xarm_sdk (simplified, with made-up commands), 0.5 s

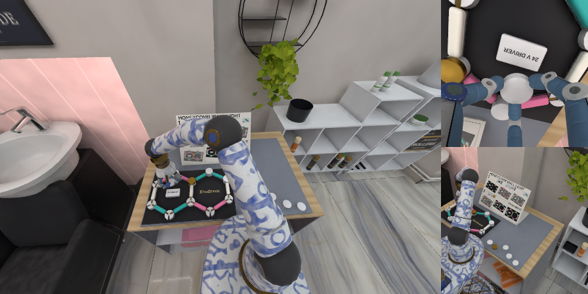R 418 368 79, -1 0 -100, 22 98 0, 34, tips 0 -23 145, 24 14 146, -21 13 146. Base. Head -4 47. Camera 20 146 748, 68 -5 -73, -7 -100 0
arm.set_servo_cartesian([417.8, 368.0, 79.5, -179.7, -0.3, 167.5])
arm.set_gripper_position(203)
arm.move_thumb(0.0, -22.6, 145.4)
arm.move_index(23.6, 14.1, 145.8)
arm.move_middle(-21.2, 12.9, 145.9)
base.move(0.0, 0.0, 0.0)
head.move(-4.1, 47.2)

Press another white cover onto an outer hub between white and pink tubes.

arm.set_servo_cartesian([433.3, 455.7, 70.5, -180.2, -0.2, 151.0])
arm.set_gripper_position(117)
arm.move_thumb(0.0, 11.7, 123.8)
arm.move_index(-18.1, -10.2, 112.0)
arm.move_middle(19.7, -11.1, 111.1)
base.move(0.0, 0.1, 0.0)
head.move(-4.2, 47.1)
